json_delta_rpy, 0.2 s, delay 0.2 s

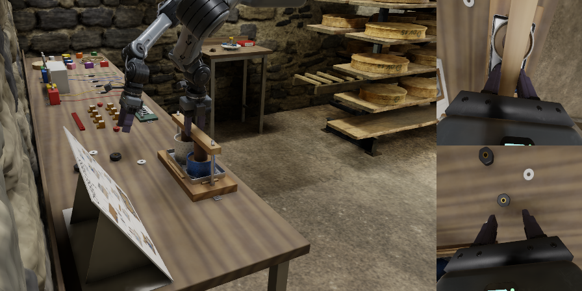R 505 -78 123, 31 9 -95, 28 -96 0, 55. L 269 115 166, 3 -15 -99, -97 -24 0, 35. Base. Camera 458 1302 653, -20 -89 -41, -98 22 1

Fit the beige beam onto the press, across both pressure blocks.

{"left": {"grip": 0.54}}
